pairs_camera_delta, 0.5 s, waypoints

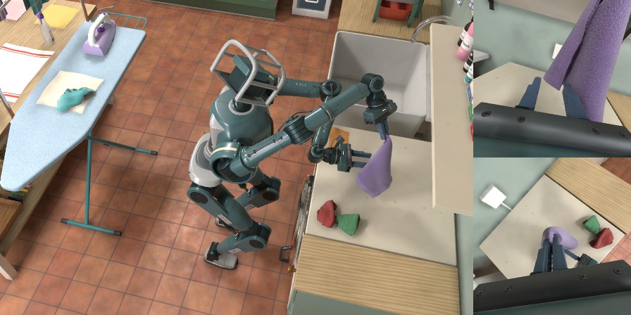R 534 -79 1674, 33 85 41, -77 50 -40, 4. L 521 12 1834, 99 12 0, -10 78 -62, 40. Base. Camera 2458, 0 -61 -79

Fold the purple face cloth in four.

R: position x=+0 y=+0 z=+0 rotation rx=+0.0 ry=+0.1 rz=+0.1 grip=-4 | L: position x=+6 y=+3 z=-2 rotation rx=+0.3 ry=+2.2 rz=+2.8 | base forward=+0 left=+0 turn_left=+0.0
